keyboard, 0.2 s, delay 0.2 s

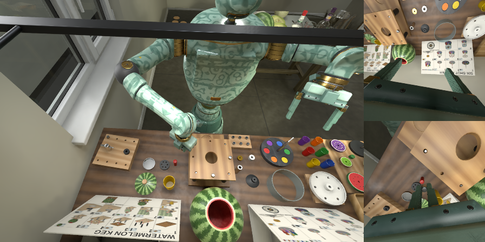R 12 694 322, 0 100 1, 79 1 -62, 14. L 441 456 316, -19 87 -46, 92 -1 -39, 110. Base. Camera 877, 1 83 56, 100 -1 0

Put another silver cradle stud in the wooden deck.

R> d13 r1 s4 q1 x5
